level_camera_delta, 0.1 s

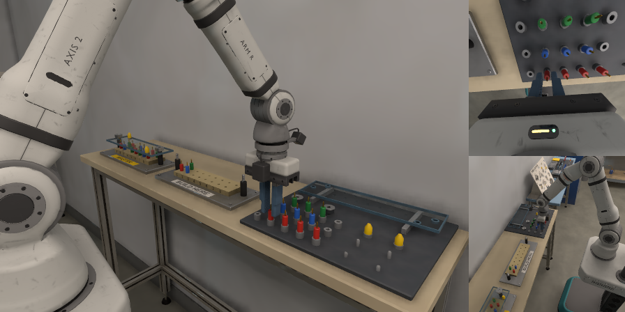R 75 323 658, 0 100 0, 72 0 -70, 18. Base. Camera 373, 0 29 96, 100 1 0

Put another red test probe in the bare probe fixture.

R500507500500500500500 B500500500
